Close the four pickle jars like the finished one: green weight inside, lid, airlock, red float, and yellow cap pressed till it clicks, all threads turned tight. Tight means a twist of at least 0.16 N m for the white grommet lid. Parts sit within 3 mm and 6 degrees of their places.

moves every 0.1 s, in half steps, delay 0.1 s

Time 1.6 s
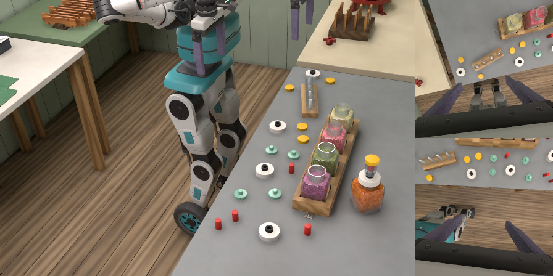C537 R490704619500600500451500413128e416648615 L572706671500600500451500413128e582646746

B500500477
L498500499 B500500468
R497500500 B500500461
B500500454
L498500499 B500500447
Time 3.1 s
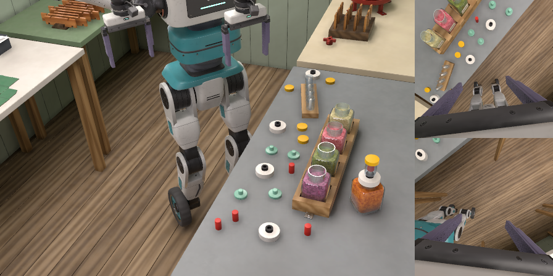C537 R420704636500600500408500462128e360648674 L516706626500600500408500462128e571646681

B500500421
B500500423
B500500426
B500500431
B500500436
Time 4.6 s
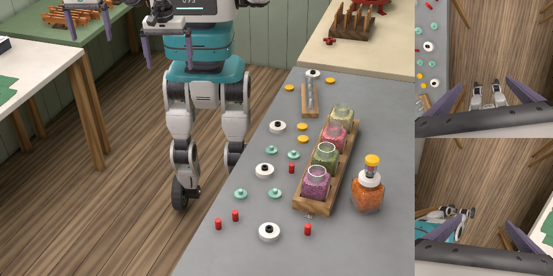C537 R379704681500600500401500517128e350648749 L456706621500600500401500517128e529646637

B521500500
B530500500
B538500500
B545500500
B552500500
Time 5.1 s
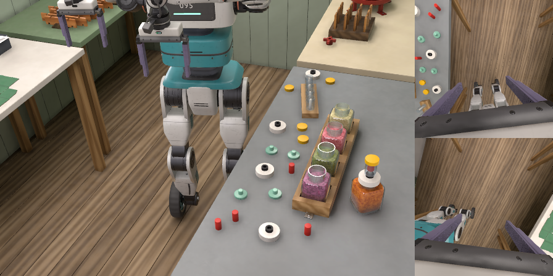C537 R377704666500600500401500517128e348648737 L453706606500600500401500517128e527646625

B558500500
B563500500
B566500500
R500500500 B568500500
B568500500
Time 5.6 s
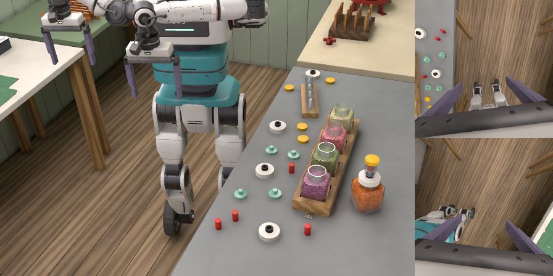C537 R371704633500600500401500517128e342648705 L448706573500600500401500517128e521646593

B568500500
B567500500
B564500500
B560500500
B555500500
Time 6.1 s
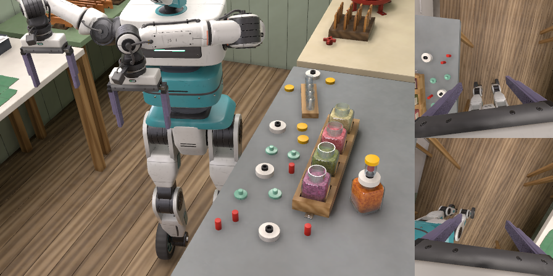C537 R365704597500600500401500517128e336648669 L441706537500600500401500517128e515646556

B549500500
B542500500
B534500500
B525500500
B516500500
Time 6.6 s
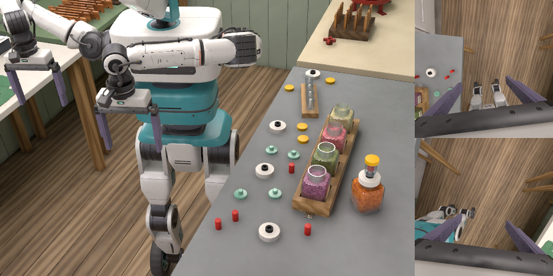C537 R360704573500600500401500517128e332648644 L437706514500600500401500517128e511646531

B507500500
B501500503
B500500510
B500500518
B500500526
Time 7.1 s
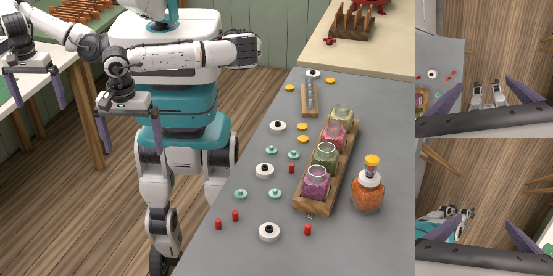C537 R361704568500600500401500514128e331648636 L440706511500600500401500514128e512646529

L502500499 B500500534
B501500541
R502500499 L502500499 B501500548
B500500554
L502500499 B500500560
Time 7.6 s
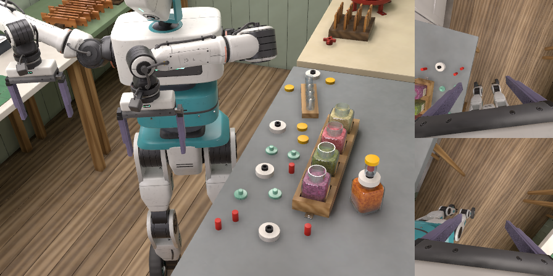C537 R371704553500600500400500498128e330648614 L458706509500600500400500498128e527646538

B500500565
B500500570
R501500498 B500500574
B500500578
B500500580
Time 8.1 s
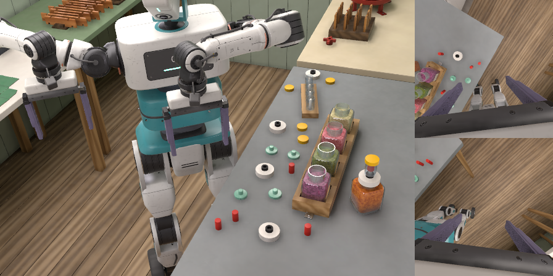C537 R390704533500600500403500474128e334647587 L485706512500600500403500474128e542646555

B500500581
B500500582
B500500582
B500500581
B500500579
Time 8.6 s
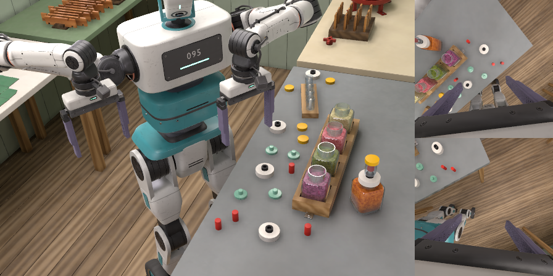C537 R420704516500600500416500445128e350647550 L516706525500600500416500445128e558646583

B500500577
B500500574
B500500570
B500500566
B500500560
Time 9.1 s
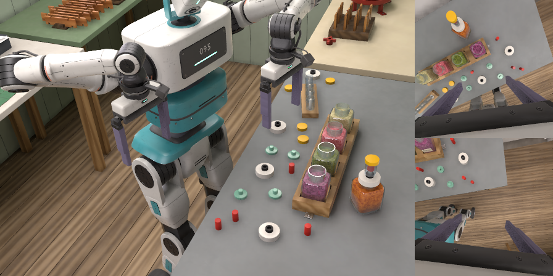C537 R450704509500600500435500424128e374647521 L541706545500600500435500424128e564646613

B500500554
B500500548
B500500541
R498500499 B500500533
B500500525
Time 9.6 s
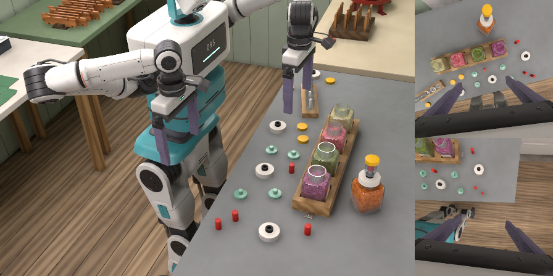C537 R471704509500600500450500413128e395647506 L553706561500600500450500413128e563646634

L498500499 B500500518
R497500500 B500500510
L498500499
hold
hold
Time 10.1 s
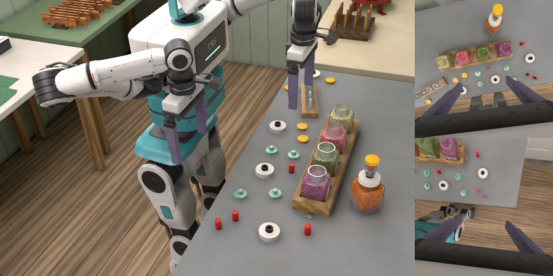C537 R475704510500600500454500411128e401648503 L555706565500600500454500411128e562646640

hold
hold
L499520504500500500460
L498542511500500500460
L497566519500500500460
L497582524500500500460
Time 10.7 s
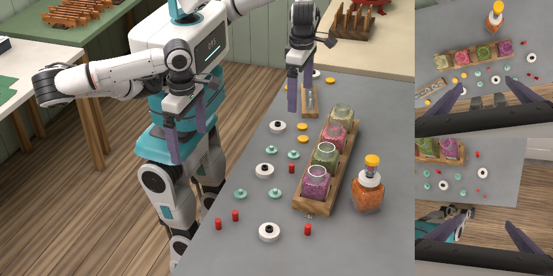C537 R475704510500600500454500411128e401648503 L555712567500600500454500411105e565650642

L496590526500500500460e521534521
L496592526500500500470e518532519
L497594524e518536516
L497594524e518542513
L496592526e515542510
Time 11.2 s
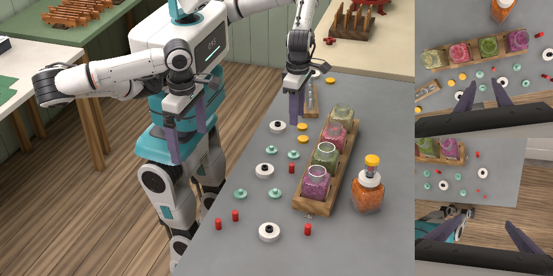C537 R475704510500600500454500411128e401648503 L554737574500600500454500411045e570660647

L496592523e512540508
L499584520e510538506
L497572516e507532504
L498554509
L499536502
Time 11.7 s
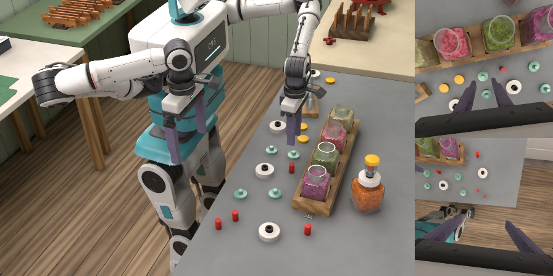C537 R475704510500600500454500411128e401648503 L553758579500600500454500411045e572668648

L501518498
L500506500
hold
hold
L502510501
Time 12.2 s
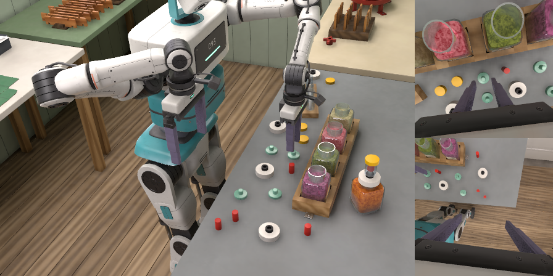C537 R475704510500600500454500411128e401648503 L553764579500600500454500411045e572671647

L504522501
L503530500
L500530500
L500524500
L500514500
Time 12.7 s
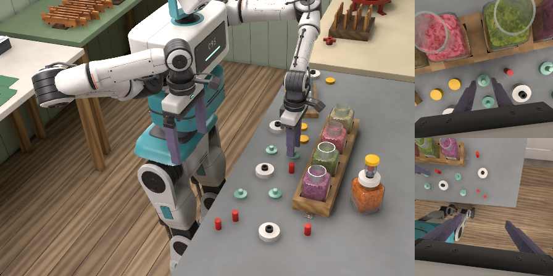C537 R475704510500600500454500411128e401648503 L554770579500600500454500411045e573674646

L500508500
hold
hold
L500498500500500500460
L500498500500500500460
L500500500500500500460
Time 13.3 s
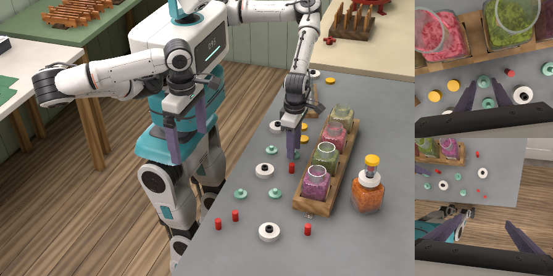C537 R475704510500600500454500411128e401648503 L554771579500600500454500411045e573676646

L500500500500500500463
hold
hold
L500498500
L500484500
L500464500
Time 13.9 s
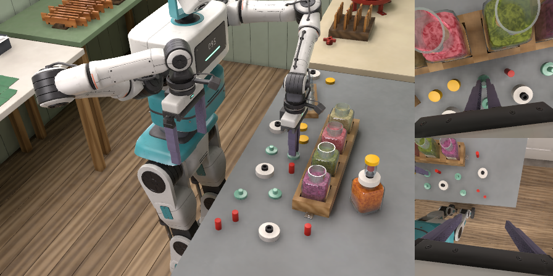C537 R475704510500600500454500411128e401648503 L554771579500600500454500411014e573676646

L504440501e499464513
L513422501e498454517
L525412498e497454519
L541410499
L559416499
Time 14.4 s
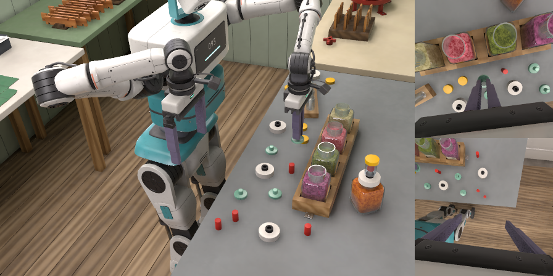C537 R475704510500600500454500411128e401648503 L558752579500600500454500411014e572666650

L572428499
L584438498
L586448498500500500500
L579474497e498496496
L565500498e499504492
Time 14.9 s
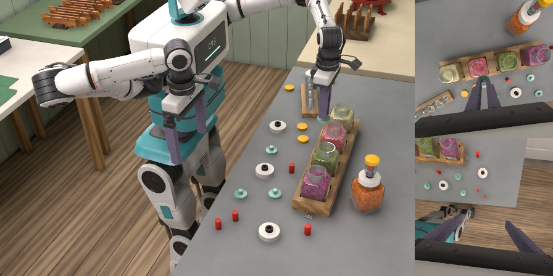C537 R475704510500600500454500411128e401648503 L579734579499600500454499411014e572661654

L538520499e501510493
L513526501
L500518500
hold
hold
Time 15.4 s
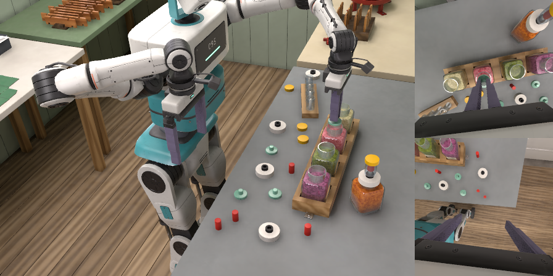C537 R475704510500600500454500411128e401648503 L585738579500600500454500411014e572663652

hold
L501520498
L501540498
L501546498
L500538500
L500520500
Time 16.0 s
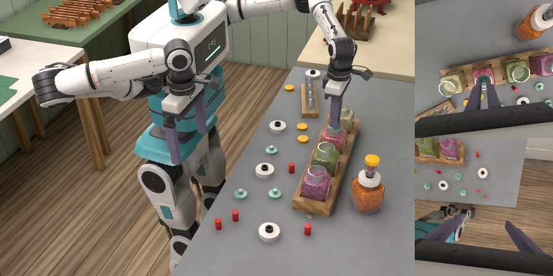C537 R475704510500600500454500411128e401648503 L586746578500600500454500411014e573668652

hold
hold
L500500500500500500510
L500500500500500500504
hold
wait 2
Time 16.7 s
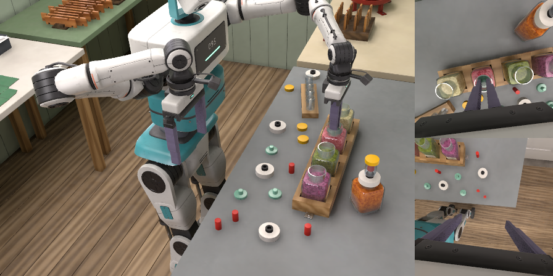C537 R475704510500600500454500411128e401648503 L586748579500600500454500411018e573668652

hold
R502502501500500500460
R516514506500500500460
R534530513500500500460
R553550522
R567562527500500500460 L500496500
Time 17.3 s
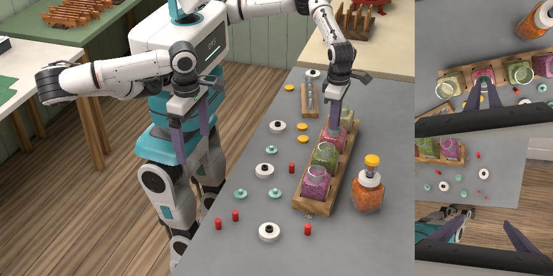C537 R479707511500600500454500411107e405646502 L586748579500600500454500411018e573668652

R574566530501500498460 L500474500
R577568530500500497477 L495452503
R576568529 L470460516e499472520
R576566532 L443482532500500500528e501476535
R577566530e610502489 L424504542e502484544
